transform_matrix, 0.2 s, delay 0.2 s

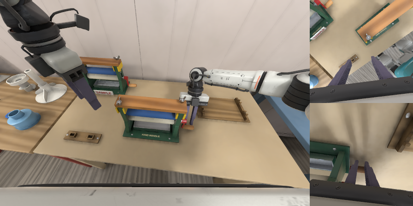R 424 -182 39, -43 4 -90, -11 -99 1, 22. L 370 220 289, 0 0 -100, -58 -82 0, 70. Base. Camera 146 0 547, 63 0 -77, 0 -100 0
right matrix: 0.896 -0.107 -0.432 0.424 -0.099 -0.994 0.041 -0.182 -0.434 0.006 -0.901 0.039; gripper: 0.022
left matrix: 0.817 -0.577 0.000 0.370 -0.577 -0.817 -0.002 0.220 0.001 0.001 -1.000 0.289; gripper: 0.070
base: 0.000 0.000 0.000

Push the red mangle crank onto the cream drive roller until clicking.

right matrix: 0.896 -0.107 -0.432 0.454 -0.099 -0.994 0.041 -0.184 -0.434 0.006 -0.901 0.072
